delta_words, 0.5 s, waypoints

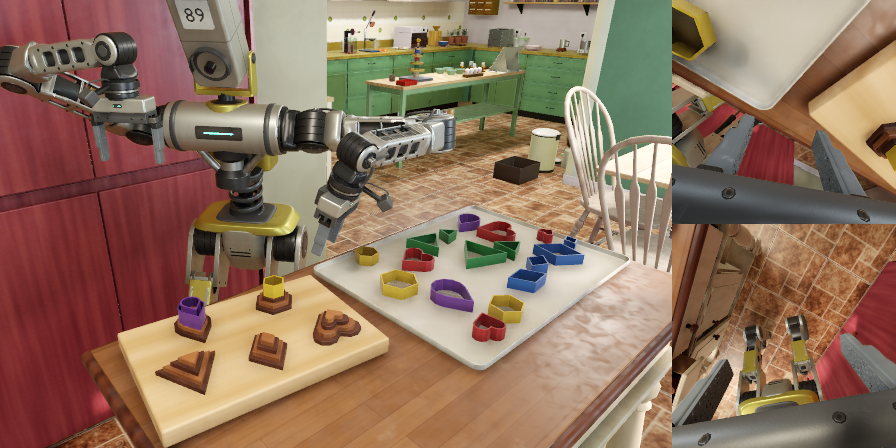R -417 294 1020, 0 100 0, -99 0 15, 110. L -17 452 948, -28 95 13, -42 -1 -91, 60. Base. Camera 546, 0 40 92, 100 -1 0

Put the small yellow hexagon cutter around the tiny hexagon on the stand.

R tipaway 0 L right 95 down 39 away 90 tipaway 3 ccw 15 tipleft 7 B500500500
